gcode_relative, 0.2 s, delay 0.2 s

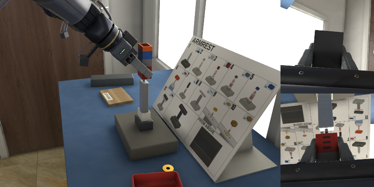R 587 5 220, 71 0 -71, 0 100 0, 40. L 517 550 244, 66 56 -50, -65 76 0, 49. Base. Camera 368 -645 467, 27 87 -42, 95 -30 0

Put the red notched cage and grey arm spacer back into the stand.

T1 G91 G1 X-0.6 Y-0.1 Z-24.2 A0.0 B0.0 C0.0 S0.9
T2 G91 G1 X0.0 Y0.0 Z0.0 A0.0 B0.0 C0.0 S38.7
